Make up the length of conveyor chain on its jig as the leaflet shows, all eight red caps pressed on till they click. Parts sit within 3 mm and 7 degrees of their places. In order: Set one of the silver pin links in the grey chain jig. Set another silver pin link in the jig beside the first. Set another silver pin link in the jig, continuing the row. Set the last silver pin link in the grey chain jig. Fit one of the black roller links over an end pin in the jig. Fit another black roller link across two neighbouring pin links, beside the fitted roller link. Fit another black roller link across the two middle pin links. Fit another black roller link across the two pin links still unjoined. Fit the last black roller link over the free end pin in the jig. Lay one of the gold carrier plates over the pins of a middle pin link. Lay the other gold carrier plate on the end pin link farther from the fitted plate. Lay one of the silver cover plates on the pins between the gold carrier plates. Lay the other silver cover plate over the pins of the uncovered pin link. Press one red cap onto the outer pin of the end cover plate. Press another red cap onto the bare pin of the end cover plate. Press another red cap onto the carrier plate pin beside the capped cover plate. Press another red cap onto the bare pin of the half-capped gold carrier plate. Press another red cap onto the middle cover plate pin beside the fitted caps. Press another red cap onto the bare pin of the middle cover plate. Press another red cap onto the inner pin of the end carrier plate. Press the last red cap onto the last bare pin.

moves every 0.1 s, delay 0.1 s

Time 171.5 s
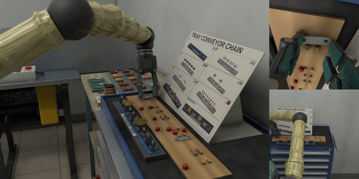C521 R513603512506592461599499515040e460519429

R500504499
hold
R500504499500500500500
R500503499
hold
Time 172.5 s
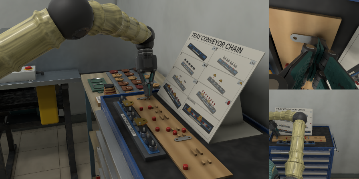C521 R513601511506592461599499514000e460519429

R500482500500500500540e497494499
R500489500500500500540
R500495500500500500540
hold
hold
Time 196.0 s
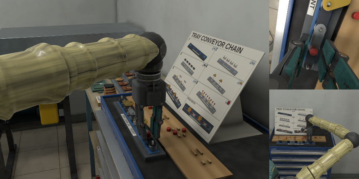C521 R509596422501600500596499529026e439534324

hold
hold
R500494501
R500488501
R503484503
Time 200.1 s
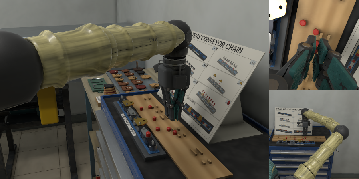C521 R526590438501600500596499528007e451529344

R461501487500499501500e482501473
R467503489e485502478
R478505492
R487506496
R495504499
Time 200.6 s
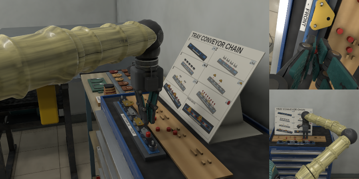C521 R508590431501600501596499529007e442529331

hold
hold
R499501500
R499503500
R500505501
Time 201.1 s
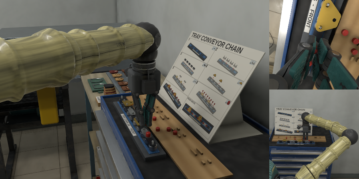C521 R506592431500600501596500529007e441530330

R500505501
R500505501
R500505500
R500505500
R500505500
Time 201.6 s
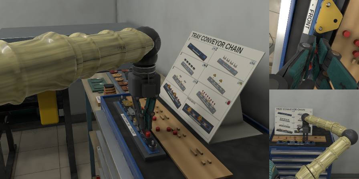C521 R507595431500600500596500529007e442530330

R500505500
R500507500
R500510500
R500512500
R500514500
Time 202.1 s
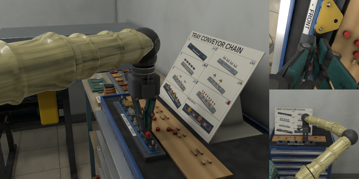C521 R506595431501600501596499529007e442530330

R500516500
R501500500500500500500
hold
hold
hold
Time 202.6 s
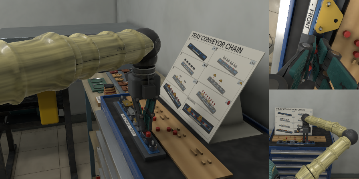C521 R507595431501600501596499529007e442530330

hold
hold
R500501501500500500519
hold
hold
R499499500
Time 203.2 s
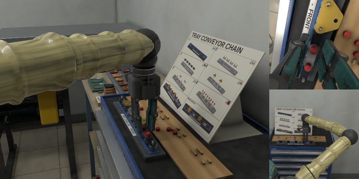C521 R507595431501600501596499529026e442530330

hold
hold
hold
R500494501
R500489501
R502486504
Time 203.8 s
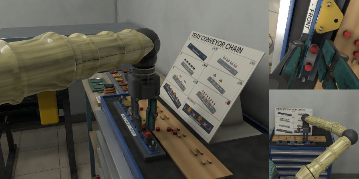C521 R507594431501600501596499529026e441530330

R506487508
R512493515e511496517
R517499521499500501500e516499522
R519503524
R519505523
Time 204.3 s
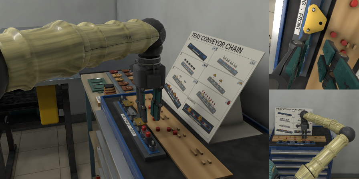C521 R512590437500600500596500529026e445527337

R514507517
R508508510
R504506504
hold
hold
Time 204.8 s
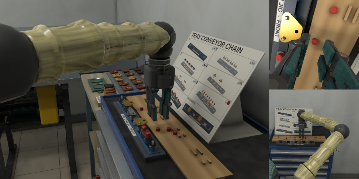C521 R518593444500600500596500529026e451527346

hold
R499504500500500499494
R499510500
R499515500e503509497
R500518501
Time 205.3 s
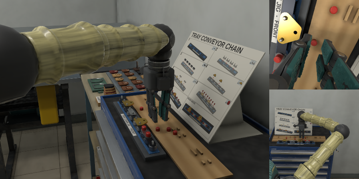C521 R518595444501600500596499529020e451528345

R500518500
R499515500
R499509500501500500500
R500504501
R500502501
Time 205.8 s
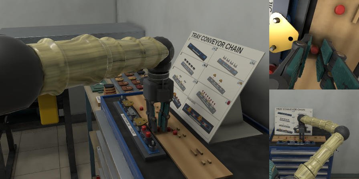C521 R518603444501600500596499529020e452531344

hold
hold
R500499500500500500480
hold
hold
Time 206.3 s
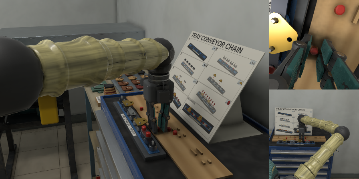C521 R518604444501600501596499529017e452532344

hold
hold
hold
R500494500
R499487500
R496478500e496493499
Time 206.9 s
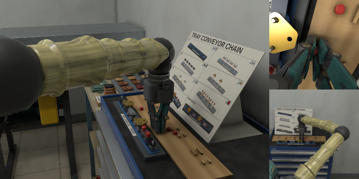C521 R518603444501600501596499529008e452531344

R491472499e493491496
R484474496e490490492
R479480493e488492488
R476489492499500501500e488495486
R477497493e490498487
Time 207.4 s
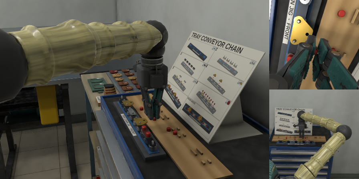C521 R512591442501600501596499529007e448527340

R482502496
R489503498
R495504499
R499505500
R500504500
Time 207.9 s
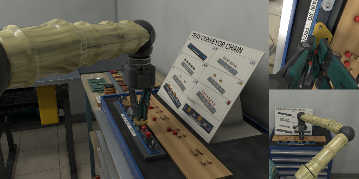C521 R504591440500600500596500529007e444526336

hold
hold
hold
R500501501
R500503501
R500504501
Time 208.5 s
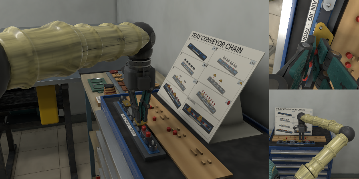C521 R504593440500600500596500529007e444527336

R499504500
R499505500
R500505500
R500505501
R500505501
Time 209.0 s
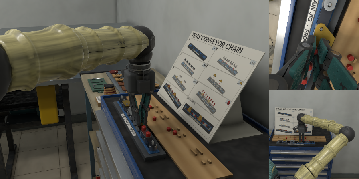C521 R504595440500600500596500529007e445527336

R499506501
R500508501
R500510500
R500511500
R500513501500500500500e503508498
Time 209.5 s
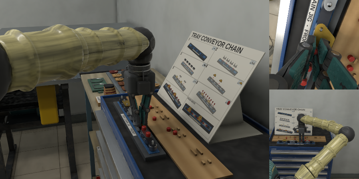C521 R504596440501600500596499529007e445527336

R500515501
R501501500
hold
hold
R499501501
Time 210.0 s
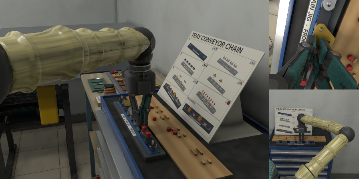C521 R504596440501600500596499529007e445528336

hold
hold
R500500500
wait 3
R500500501500500500519
hold
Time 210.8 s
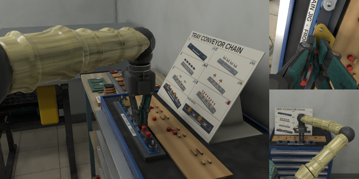C521 R504596440501600500596499529008e445528336

hold
hold
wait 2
R499495500
R499490501
R501488504
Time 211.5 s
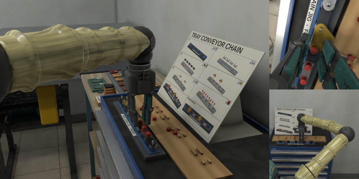C521 R504594440501600500596499529026e445527336

R504490509
R509494517
R513498524e514498523
R516500531e517499529
R518502534e518499533
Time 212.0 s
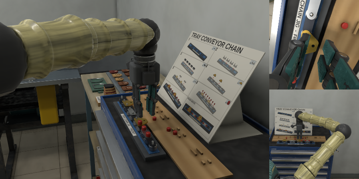C521 R508591448500600500596500529026e448525343

R517507533e517500532
R514512528e515504526
R510515519
R507513510
R502507504
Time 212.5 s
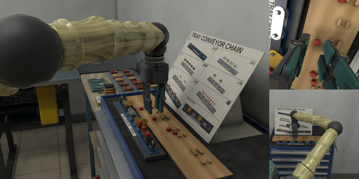C521 R516596462500600500596500529026e456526358

R500501502
hold
R500500500
R500501500500500500494
R500505500
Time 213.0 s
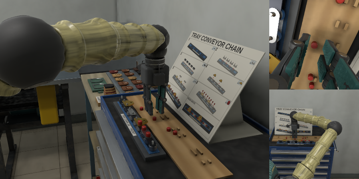C521 R516597463501600500596499529026e457526359

R500509500501500500500
R500512500
R500513500
R500511500
R500507500
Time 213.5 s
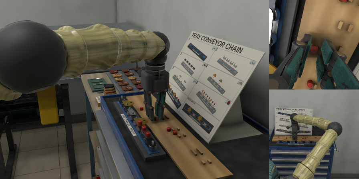C521 R517603463501600501596499529020e458528359

R499503500
hold
hold
R500500501500500500480
hold
R500500500
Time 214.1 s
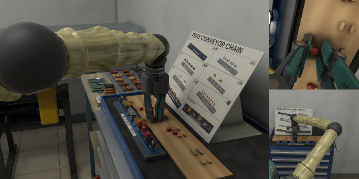C521 R517604463501600501596499529020e458529359

hold
hold
hold
R499494500e500501498
R497487498
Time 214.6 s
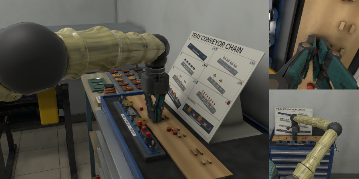C521 R517604463501600501596499529008e458529359

R492478494
R486471489
R480472483e485490480
R476480479e484494475
R476491478e485497475
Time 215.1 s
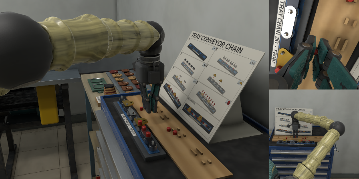C521 R511593458501600501596499529007e453524353

R478500480499501501500e487500478
R484505487
R491506492
R496503497
hold
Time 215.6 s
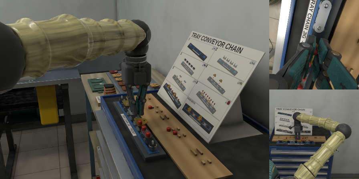C521 R501592449501600501596499528007e447524342

R500500501
hold
hold
hold
R500501500
R500503501
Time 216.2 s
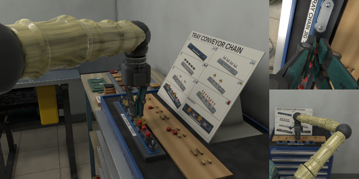C521 R501593449500600501596499528007e447524342

R500504501
R500504501
R500505500
R500505500
R500505500
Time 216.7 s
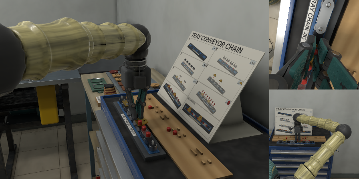C521 R501595449500600501596499528007e448525342

R499505500
R499505500
R499507500
R500509500
R500511500
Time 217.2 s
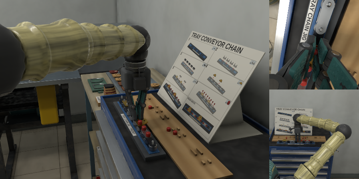C521 R501596449501600501596499528007e448525342

R500513500
R500515500e504509498
R500517500
R500500500
R500500500500500501500
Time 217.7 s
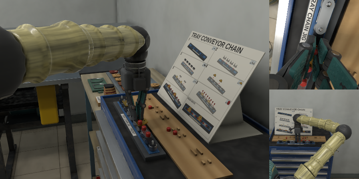C521 R501596449501600501596499528007e448526342

hold
hold
hold
hold
R499501501500500500519
hold
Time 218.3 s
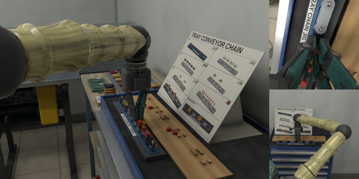C521 R501596449501600501596499528007e448526342

hold
hold
hold
R500499500
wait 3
R499494501
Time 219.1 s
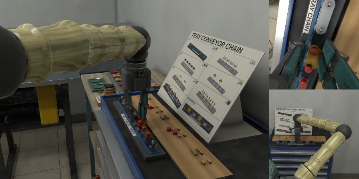C521 R501596449501600501596499528027e448526342

R499489501
R500485501
R501485503
R502489511
R503496521
